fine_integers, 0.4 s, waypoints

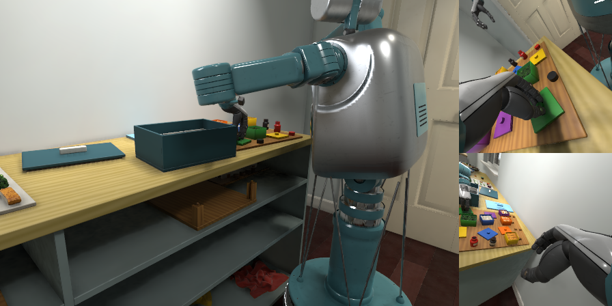R 499 -372 1041, -5 32 -95, 81 57 15, 48, tips 15 15 124, 21 78 126, 4 78 125. L 414 186 837, 0 -1 -100, -16 99 -1, 10, tips 15 -36 125, 24 -60 126, 7 -62 126. Base. Camera -266 1022 1068, 63 -73 -27, -75 -66 2
49899,-37167,104128,-13186,-26063,-3969,4795,1527,1546,12449,2110,7841,12558,414,7841,12534,41438,18615,83687,-2478,31309,-210,1017,1520,-3551,12538,2378,-5964,12602,669,-6171,12572,0,0,0

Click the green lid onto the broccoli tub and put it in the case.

49880,-37155,104199,-13186,-26067,-3970,4827,1556,1481,12447,2105,7849,12575,418,7862,12539,41908,15281,89786,-1101,31378,-227,40,1605,-5007,12030,2273,-4960,12310,574,-5384,12281,-28,67,4
